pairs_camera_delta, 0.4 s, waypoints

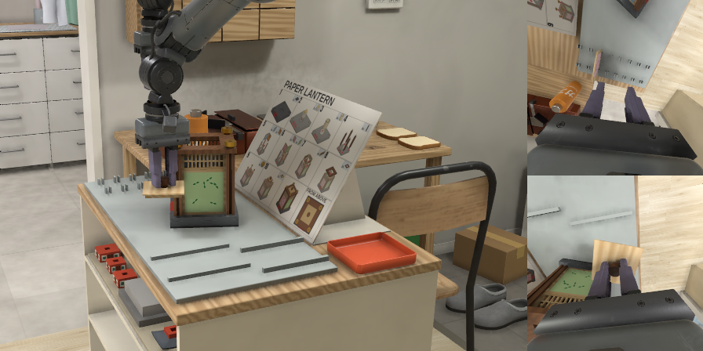R -196 8 1465, -2 95 30, -89 12 -44, 20. L -251 -219 1771, -1 95 31, -86 15 -49, 38. Base. Camera 1362, 2 -95 -31

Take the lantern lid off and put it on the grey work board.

R: position x=-1 y=+82 z=+27 rotation rx=+0.3 ry=+0.0 rz=-0.1 grip=-20 | L: position x=+0 y=+0 z=+0 rotation rx=-0.2 ry=+19.4 rz=+6.2 grip=-3
